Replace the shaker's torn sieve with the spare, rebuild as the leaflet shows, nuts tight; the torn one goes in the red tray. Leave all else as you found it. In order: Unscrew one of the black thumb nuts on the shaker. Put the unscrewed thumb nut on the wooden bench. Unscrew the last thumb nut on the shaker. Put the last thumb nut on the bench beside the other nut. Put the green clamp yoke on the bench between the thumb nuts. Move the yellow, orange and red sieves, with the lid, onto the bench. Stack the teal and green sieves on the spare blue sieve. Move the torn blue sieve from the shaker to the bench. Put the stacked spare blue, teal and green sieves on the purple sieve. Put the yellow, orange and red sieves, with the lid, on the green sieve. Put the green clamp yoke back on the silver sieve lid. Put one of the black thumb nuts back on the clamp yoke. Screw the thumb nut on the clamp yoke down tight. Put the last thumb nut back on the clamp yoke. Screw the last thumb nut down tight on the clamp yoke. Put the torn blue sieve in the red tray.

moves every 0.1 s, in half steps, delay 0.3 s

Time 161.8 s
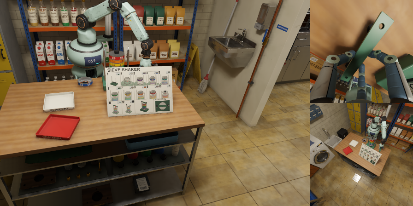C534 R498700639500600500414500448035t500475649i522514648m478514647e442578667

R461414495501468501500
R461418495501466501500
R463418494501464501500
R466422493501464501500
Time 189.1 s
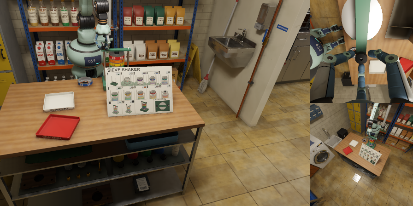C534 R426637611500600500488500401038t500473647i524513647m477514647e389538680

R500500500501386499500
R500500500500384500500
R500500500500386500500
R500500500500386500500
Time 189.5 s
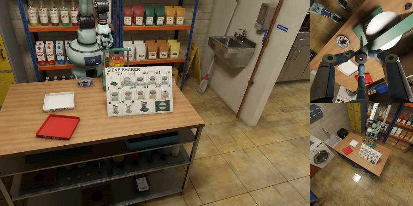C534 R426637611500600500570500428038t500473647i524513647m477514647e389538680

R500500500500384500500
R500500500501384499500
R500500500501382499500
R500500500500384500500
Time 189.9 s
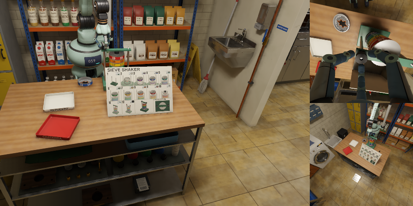C534 R426637611500600500600500507038t500473647i524513647m477514647e389538680

R500500500500384500500
R500500500500386500500
R500500500500384497500
R500500500500392497500
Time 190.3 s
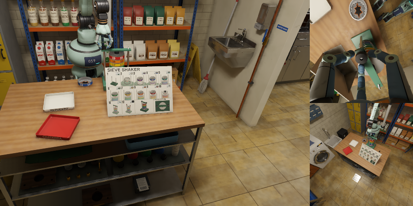C534 R426637611500600500557500582038t500473647i524513647m477514647e389538680

R500500500500436500500
R500500500500478500500
R500500500500496500500
hold
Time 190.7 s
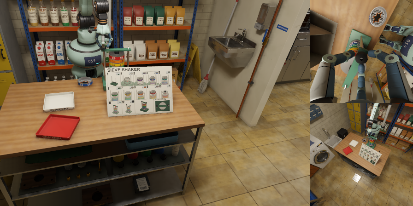C534 R426637611500600500480500598038t500473647i524513647m477514647e389538680

Rt500505500i495498500m504497500
R500500500500502500500
R500500500500504500500t500505500i495498500m505497500
R500500500500508500500t500505500i495497500m505497500
R500500500500520500500t500503500i499500500m505497500
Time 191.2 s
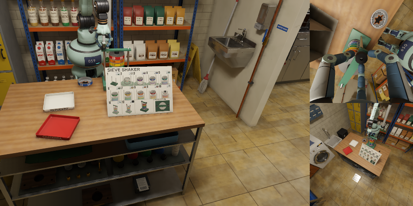C534 R426637611500600500475500597037t500474647i523513647m477513647e389538680

R500500500500558500500t500503499i495497498m505497498
R500500500499596501500t500508496i489494494m510494494
R500500500499610501500t500513494i482491491m515490491
R500500500500616500500t500513494m516490491
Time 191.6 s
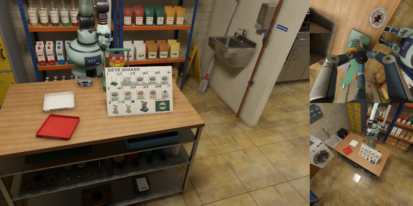C534 R426637611500600500484500599028t500478647i520511647m481511648e389538680

R500500500500614500500
R500500500500616500500
R500500500500618500500
R500498500501616501500
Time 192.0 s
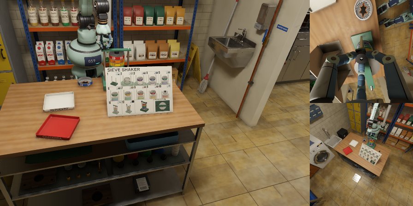C534 R426637611500600500559500581025t500479646i519510646m482510646e389538680

R500500500501618501500
R500500500499614501500
R500498500499616501500
R500498500500614500500
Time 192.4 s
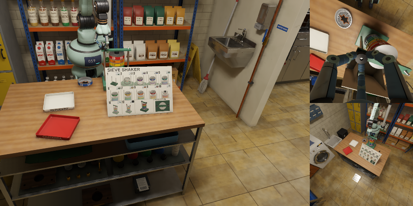C534 R426637611500600500600500505025t500479646i518510646m482510646e389538680

R500500500500616500500
R500500500500618500500
R500498500500614500500
R500498500499616501500
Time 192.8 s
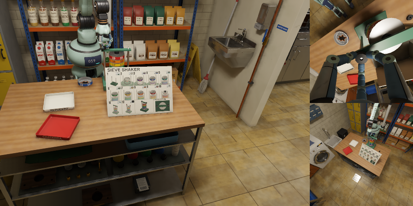C534 R426637611500600500568500427025t500479646i518510646m482510646e389538680

R500500500499618501500
R500500500500614500500m515490492
R500498500500614500500
R500500500499614501500
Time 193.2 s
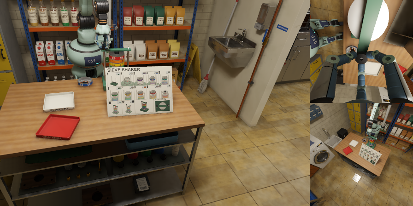C534 R426637611500600500484500401025t500479646i518510646m482510646e389538680

R500500500499616501500
R500498500500614500500
R500500500500616500500
R500500500500614500500
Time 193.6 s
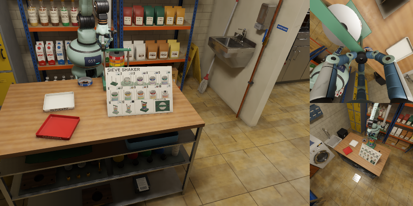C534 R426637611500600500414500449025t500479646i518510646m482510646e389538680

R500498500499616501500
R500500500500606503500
R500500500500566500500
hold
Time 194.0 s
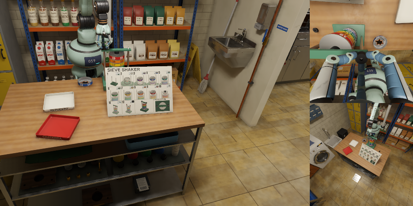C534 R426637611500600500406500535025t500479646i518510646m482510646e389538680

hold
hold
Rt500506497i492496496m508495496
R500498500500496500500t500499500i499500500m501500500
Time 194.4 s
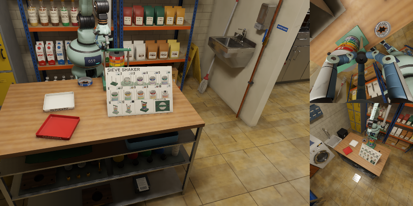C534 R426637611500600500436500577025t500479646i518510646m482510646e389538680

R500498500500490500500t500498500i502501500m498501500
R500500500500480500500t500496500i503502500m497502500
R500500500500444500500t500495500i505502500m495503500
R500500500500404500500i504502500m496503500
R500500500500388500500
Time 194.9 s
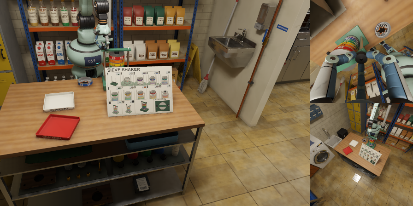C534 R426637611500600500433500574029t500477647i519512647m480511647e389538680

R500500500501386499500
R500500500501386499500
R500500500500386500500
R500500500500382500500
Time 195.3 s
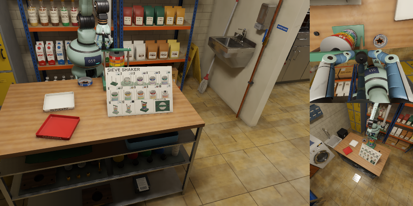C534 R426637611500600500402500521039t500473647i524514647m476514647e389538680

R500500500501384499500
R500500500501386499500
R500500500500386500500
R500500500500384500500
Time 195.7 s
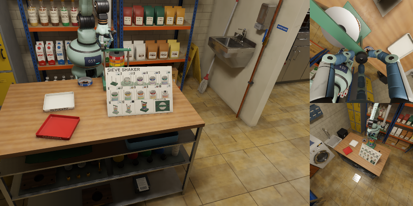C534 R426637611500600500422500437039t500473647i524514647m476514647e389538680

R500500500501384499500
R500500500501384499500
R500500500500384500500
R500500500500384500500
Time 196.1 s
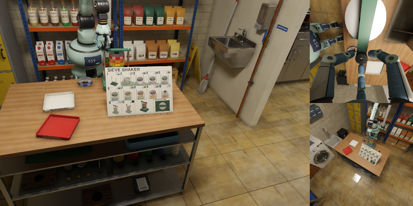C534 R426637611500600500499500400039t500473647i524514647m476514647e389538680

R500500500500386500500
R500500500501384499500
R500500500501386499500
R500500500500384500500
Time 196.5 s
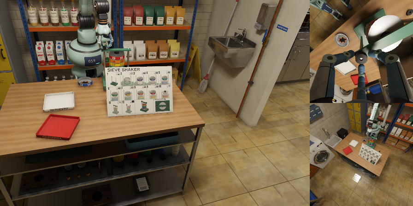C534 R426637611500600500577500436039t500473647i524514647m476514647e389538680

R500500500500382500500
R500500500500384500500
R500500500500384500500
R500500500501384499500
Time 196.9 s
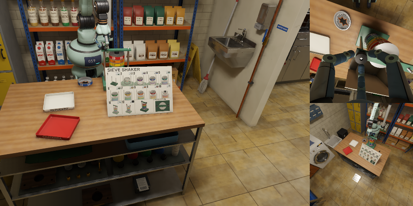C534 R426637611500600500598500519039t500473647i524514647m476514647e389538680

R500500500501386499500
R500500500499384499500
R500500500499394499500
R500500500500434500500
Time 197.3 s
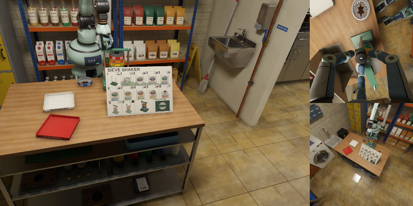C534 R426637611500600500548500588039t500473647i524514647m476514647e389538680

hold
R500500500500496500500
hold
hold
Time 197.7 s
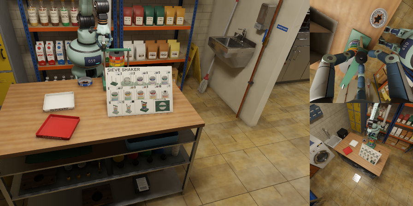C534 R426637611500600500477500597039t500473647i524514647m476514647e389538680

R500500500500504500500t500505500i496497500m505497500
R500500500500506500500
R500500500500508500500t500505500i496497500m505497500
R500500500500518500500t500505500i495498500m505497500
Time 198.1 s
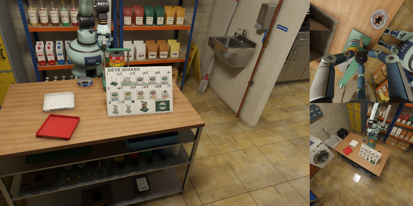C534 R426637611500600500475500597039t500473647i524514647m476514647e389538680

R500500500500556500500t500501500i495498500m505497500
R500500500500596500500t500502499i497499499m503498499
R500500500500614500500t500507496i491495495m509494495
R500500500500618500500t500513495i485492492m514491492
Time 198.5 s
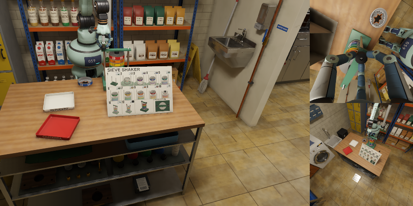C534 R426637611500600500483500599029t500478647i520511647m481511647e389538680

R500500500501614501500t500514494i483492491m516490490
R500500500501616501500
R500500500499618501500m515490491
R499498501499618501500
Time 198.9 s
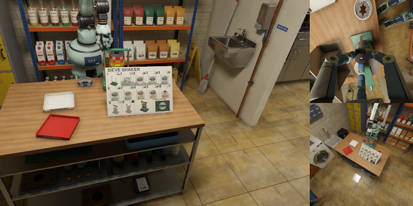C534 R426637611500600500559500581026t500478646i519510646m482511647e389538680

R499498501500614500500
R500500500500614500500
R500498500500616500500
R500498500500616500500
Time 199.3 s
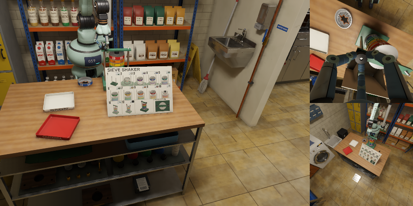C534 R426638611500600500600500504025t500479646i518510646m482510646e389538680

R500500500500616500500
R500498500500616500500
R500498500499614501500
R500500500499616501500
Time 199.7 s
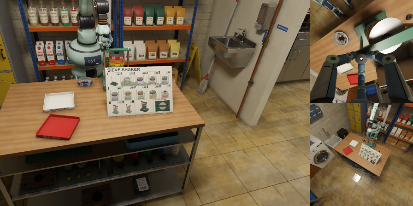C534 R426638611500600500567500426025t500479646i518510646m482510646e389538680

R501498501500614500500
R500498500500616500500
R500500500500618500500
R500498500500614500500
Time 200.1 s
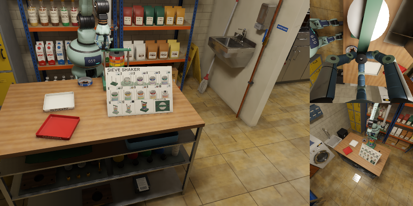C534 R426638611500600500485500401025t500479646i518510646m482510646e389538680

R500498500499614501500i485491492
R500500500499616501500
R500500500500618500500
R500498500500614500500
